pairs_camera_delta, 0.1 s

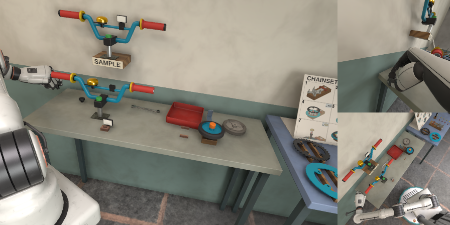R -633 -153 1140, 13 43 89, 91 -41 6, 12, tips 22 43 176, 22 90 178, 9 64 89, -14 59 80, -31 60 73. Base. Camera 1377, 10 -85 -52

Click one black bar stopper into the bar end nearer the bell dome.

position x=-7 y=-3 z=-21 rotation rx=-3.9 ry=+0.4 rz=-8.2 grip=-12 thumb thumb_x=+2 thumb_y=+20 thumb_z=-5 index index_x=+3 index_y=-19 index_z=-6 middle middle_x=+0 middle_y=+0 middle_z=+0 ring ring_x=-1 ring_y=+2 ring_z=-1 little little_x=+0 little_y=+0 little_z=+0 | base forward=+0 left=+0 turn_left=+0.0
